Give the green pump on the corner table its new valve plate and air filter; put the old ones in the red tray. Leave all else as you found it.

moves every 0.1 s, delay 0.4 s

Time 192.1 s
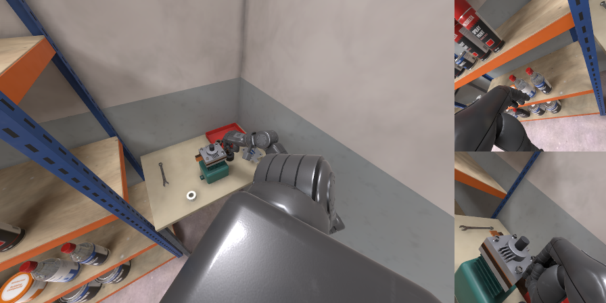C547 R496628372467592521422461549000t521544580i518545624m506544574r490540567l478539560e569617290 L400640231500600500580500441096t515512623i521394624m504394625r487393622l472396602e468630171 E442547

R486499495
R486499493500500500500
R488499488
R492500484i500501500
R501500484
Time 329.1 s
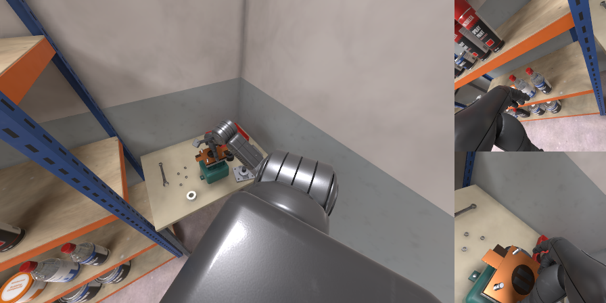C547 R479631372499600501451499587073t515487623i515606623m506544574r490540566l478539560e549620312 L400640230500600500580500441096t515512623i521394624m504394625r487393622l472396602e469630170 E442547

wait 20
R500505498
R500510497
R500513497
R499511499
R499507499
hold
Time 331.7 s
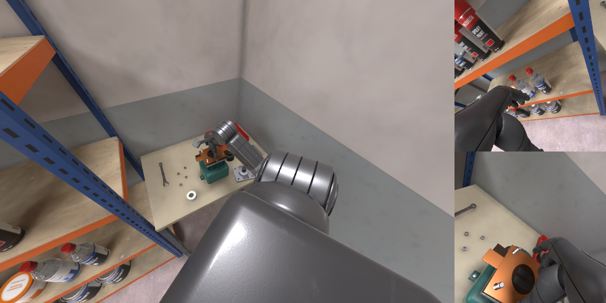C547 R480634372499600501451499587073t515487623i515606623m506544574r490540566l478539560e550620310 L400640230500600500580500441096t515512623i521394624m504394625r487393622l472396602e469630170 E442547

hold
hold
hold
hold
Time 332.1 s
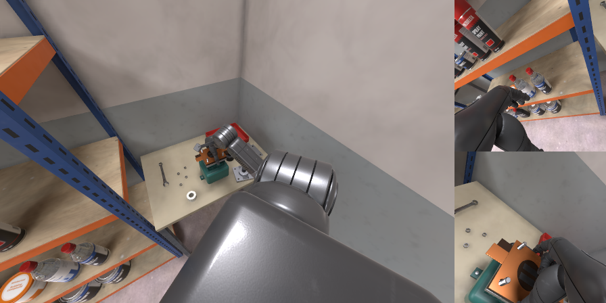C547 R480636372499600501451498587073t515487623i515606623m506544574r490540566l478539560e550621309 L400640230500600500580500441096t515512623i521394624m504394625r487393622l472396602e469630170 E442547

Rt500505501i500488502
hold
Ri500490501
Rt500507502i500495501
Rt500515503i500488502m500500498r500500498l501501498
Rt500523504i500481503m500500497r500500497
Rt501523503i501478502m500500497l501501497
Rm500500497r500500497
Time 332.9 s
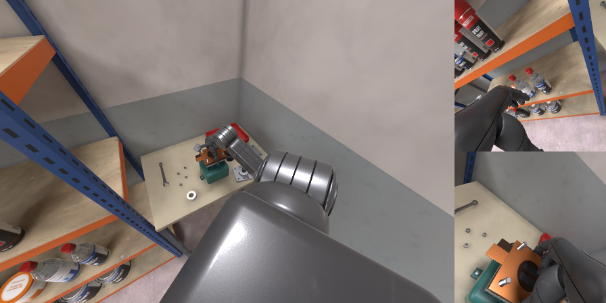C547 R480636372499600501451499587065t515491624i515598625m506544574r490540566l478539560e550621308 L400640230500600500580500441096t515512623i521394624m504394625r487393622l472396602e469630170 E442547

Rm500500497r500500497l500500498
Rt500521503m500500497l500500498
Rm500500497r500500497l500500498
hold
Rm500500497r500501497l500501498
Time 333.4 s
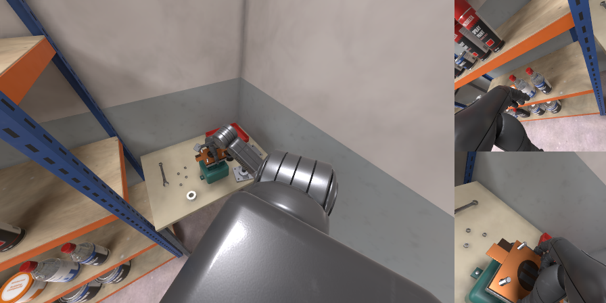C547 R480636372499600501451499587063t515493624i515597625m506544569r490540562l479540556e550621309 L400640230500600500580500441096t515512623i521394624m504394625r487393622l472396602e469630170 E442547

hold
R499498500
R499495500m500501498r500501498l500501498
R499492500
R498489500
R498490500r499501499
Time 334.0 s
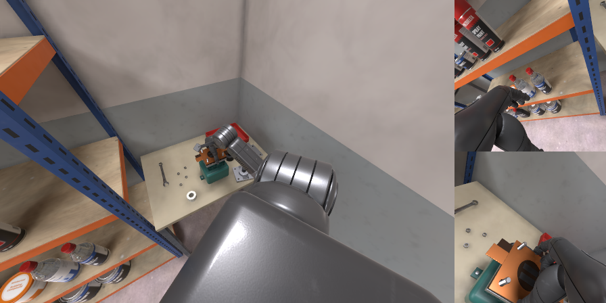C547 R480636372499600501451499587063t515493624i516597625m506544565r490541558l478541553e550621309 L400640230500600500580500441096t515512623i521394624m504394625r487393622l472396602e469630170 E442547

hold
hold
hold
hold
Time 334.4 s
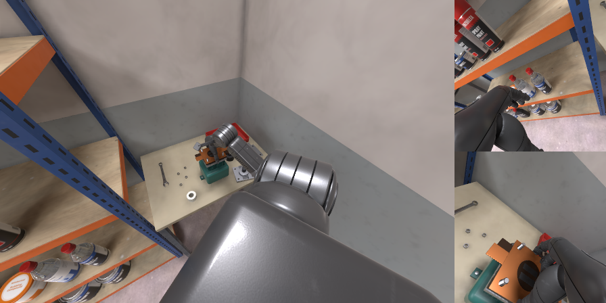C547 R480634372499600501451499587063t515493624i516597625m506545563r490542557l478542551e550620310 L400640230500600500580500441096t515512623i521394624m504394625r487393622l472396602e469630170 E442547

hold
R499500499500500500500
Rt501511502i500489502
Rt500501500i500499500
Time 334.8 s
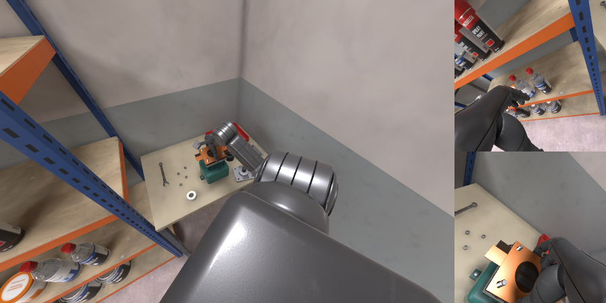C547 R480633372499600501451499587062t515494625i516596625m506545563r489543556l478542551e549620311 L400640230500600500580500441096t515512623i521394624m504394625r487393622l472396602e469630170 E442547

Rt500499500i500501500
Rt500498500i500502500
Rt500498499i500502500
Rt500498499i500502500
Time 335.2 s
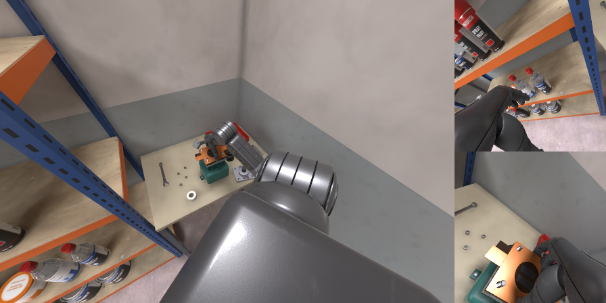C547 R480633372500600500451499587062t515494625i515597625m506545563r489543556l478542551e549620311 L400640230500600500580500441096t515512623i521394624m504394625r487393622l472396602e469630170 E442547

Rt500498499i500507498m500499504r500498502l500499501
Rt501498500m500499507r500499504l500500503
Rt501498500i500504499m500498507l500499503
Rm500500506r500499506l501498506
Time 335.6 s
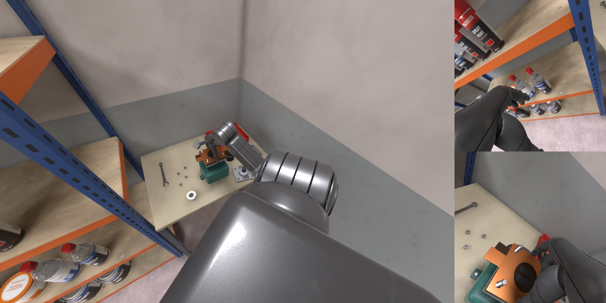C547 R480633372499600501451499587066t514491624i515599625m506545563r489543556l478542551e549620311 L400640230500600500580500441096t515512623i521394624m504394625r487393622l472396602e469630170 E442547

Rm500500504
Rm500501503r500499505l500500503
Rr500500502l501500502
R499497499r500500502
